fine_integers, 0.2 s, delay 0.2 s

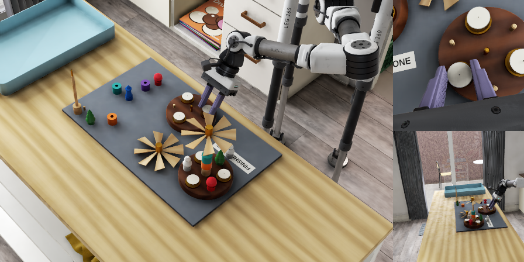R 620 -270 66, 49 -23 -84, -43 -90 -1, 34. Base. Camera 1879 129 1400, -64 -22 -74, -36 93 3
62043,-27028,6564,28303,-6456,8359,3391,0,0,0

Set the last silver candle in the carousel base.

62011,-27041,5538,28300,-6455,8358,3039,0,0,0
